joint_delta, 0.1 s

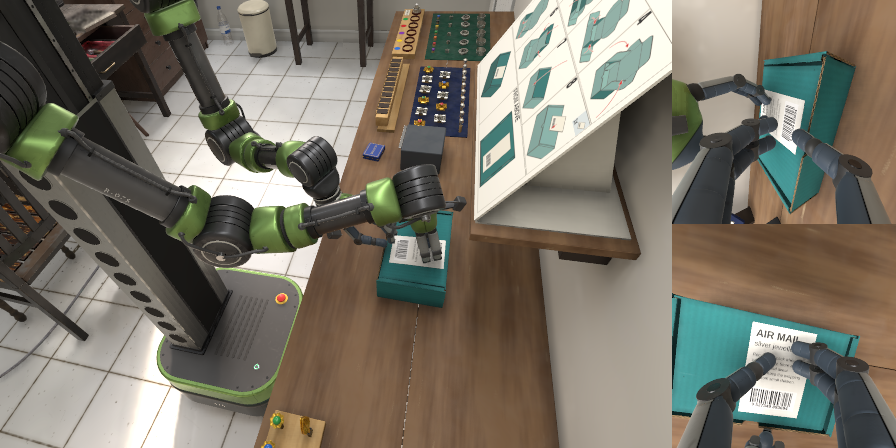R joints -15 33 74 35 -96 90, 665 -16 886, 22 -3 -97, 29 -95 9, 17, tips 0 -18 146, 12 17 147, -12 16 146. L joints -32 7 108 -4 -99 29, 572 -13 899, 83 -7 -56, -56 -4 -83, 16, tips 0 17 145, 12 -15 146, -12 -16 147. Torso joints 600. Base. Camera 654 -549 1581, -22 62 -76, 97 23 -9

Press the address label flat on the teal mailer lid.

R499499492494507496507t500493503i500500500m500500500 L485477522493501512499t500500500i500500500m500500500 B500500500
